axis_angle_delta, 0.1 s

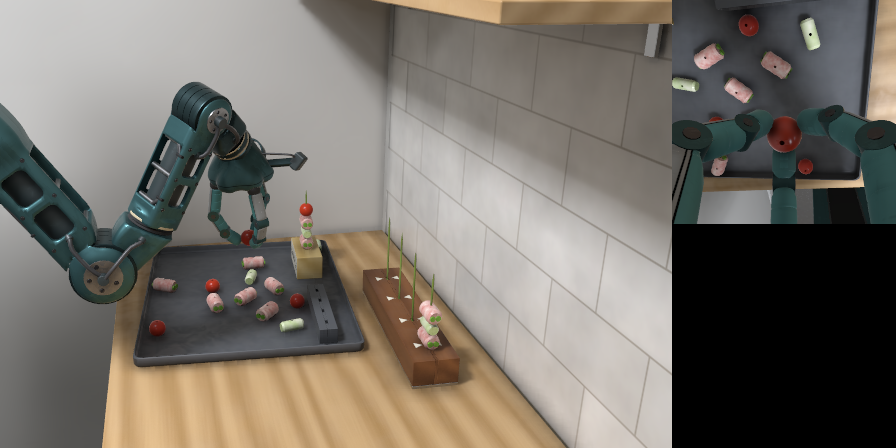R 475 93 170, 10 10 -99, -63 -76 -14, 22, tips 0 -18 152, 17 10 152, -17 10 153. Base. Camera 355 -980 587, 22 91 -35, 97 -24 1

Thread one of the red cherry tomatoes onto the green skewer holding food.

position: 4.9 -3.9 2.2; rotation: -0.08 -0.03 -1.00 6.0; gripper: 0.7; thumb: 0.0 0.3 -0.2; index: -0.3 -0.2 -0.2; middle: 0.4 -0.2 -0.1
